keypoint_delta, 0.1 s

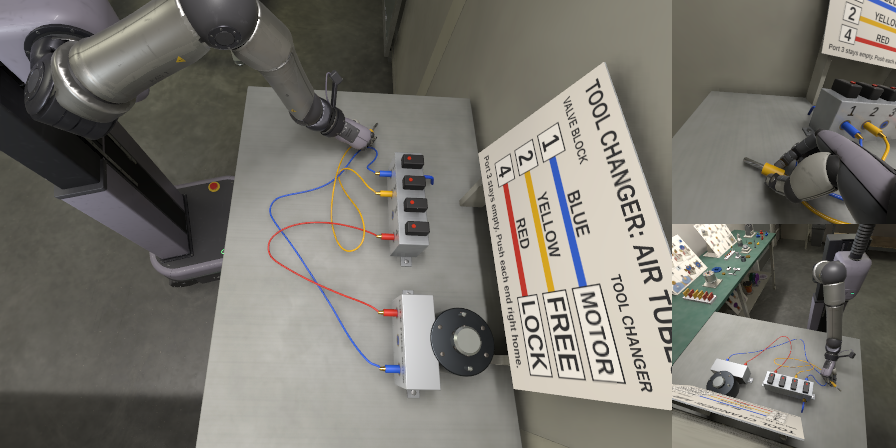R 116 694 499, 37 79 48, 79 0 -61, 1, tips 14 29 104, 13 50 105, 6 37 55, -8 30 54. Base. Camera 705, 5 93 35, 100 -5 0

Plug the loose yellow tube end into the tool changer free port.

R499479500507500495499500499t502521491i504480491m500500500r500500500 B500500500
